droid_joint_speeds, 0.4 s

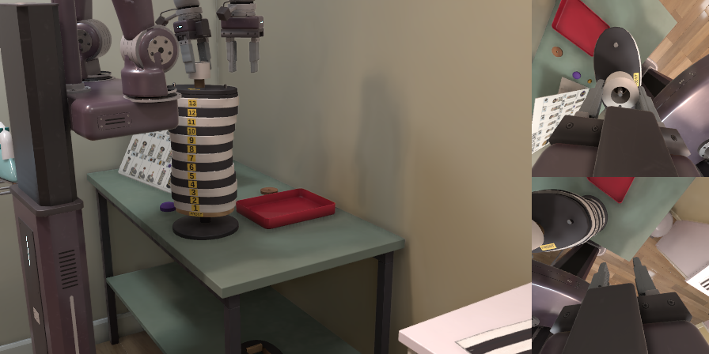R joints 0 -16 24 120 0 51 -38, 309 -188 1190, 0 0 -100, 61 -79 0, 45. L joints -40 -8 20 120 7 40 -33, 280 -16 1178, 6 -15 -99, -92 -38 0, 57. Torso joints 827. Base. Camera -551 -1479 1366, 56 78 -28, 81 -59 -1

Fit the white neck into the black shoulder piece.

[0.00, -0.03, 0.06, -0.04, 0.00, 0.01, 0.00, 0.52, 0.00, 0.11, 0.04, 0.07, 0.04, -0.22, -0.05, 0.50, -0.001, 0.000, 0.000, 0.000]
